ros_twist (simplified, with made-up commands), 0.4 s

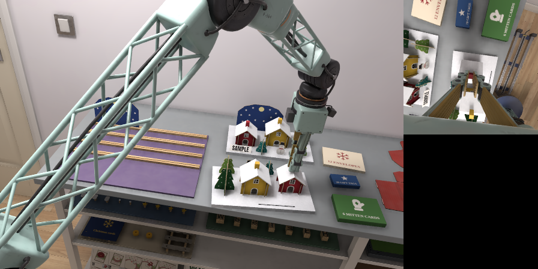R 707 -578 119, 0 0 -100, -99 -14 0, 13. Camera -255 -398 857, 81 12 -57, 18 -98 5

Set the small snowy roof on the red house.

twist: {linear: {x: 0.000, y: 0.000, z: 0.000}, angular: {x: 0.00, y: 0.00, z: 0.00}}
gripper: {position: 0.030}
